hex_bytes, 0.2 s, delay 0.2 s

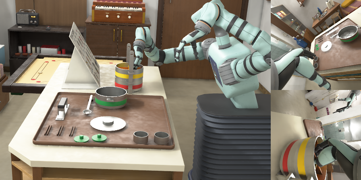R 11 539 1898, -43 89 -17, 18 -10 -98, 0, tips 13 30 104, 22 43 105, 5 43 105. L 222 373 1501, 0 100 0, 86 0 52, 81, tips 13 10 103, 18 -89 104, 3 -90 105. Base. Camera 640, 2 33 95, 100 -5 0

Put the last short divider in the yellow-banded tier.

7FF7F87FB800800800DFB8007CB7FF80483D8007FF8497FE800800800800800800000800800800800800800800800800800800800
